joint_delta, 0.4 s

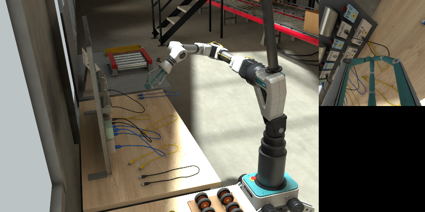R joints 123 84 -95 108 -101 58 23, 671 -397 185, 77 6 -64, -64 -6 -77, 0, tips 0 -6 200, 7 4 199, -4 3 201. Torso joints 210. Base. Camera 1006 1560 986, -18 -88 -43, -97 23 -7

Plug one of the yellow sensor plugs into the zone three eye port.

R441522479616430457588500t500507498i493496498m507495497 B500500500
